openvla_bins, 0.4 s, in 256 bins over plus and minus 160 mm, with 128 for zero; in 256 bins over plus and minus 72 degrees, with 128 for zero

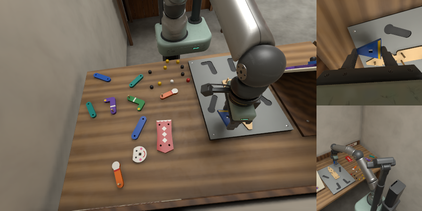R 228 37 467, 16 50 85, 6 -87 50, 58. Camera 517, -9 -50 -86

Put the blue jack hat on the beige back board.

184 124 129 127 122 116 112
